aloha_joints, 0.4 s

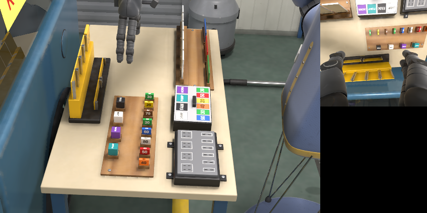R joints 135 13 -113 100 -71 41 86, 691 60 251, 0 0 -100, 0 100 0, 152, tips 0 -92 177, 15 90 178, -15 90 178. Torso joints 505. Camera 387 1488 1067, 11 -80 -59, -99 -16 3
[2.352, 0.222, -1.967, 1.749, -1.235, 0.709, 1.494, 1.00, 0.000, -0.092, 0.177, 0.015, 0.090, 0.178, -0.015, 0.090, 0.178, 0.505]

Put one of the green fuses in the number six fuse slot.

[2.345, 0.218, -1.960, 1.754, -1.231, 0.703, 1.504, 0.89, 0.000, -0.079, 0.177, 0.015, 0.077, 0.178, -0.015, 0.077, 0.178, 0.505]
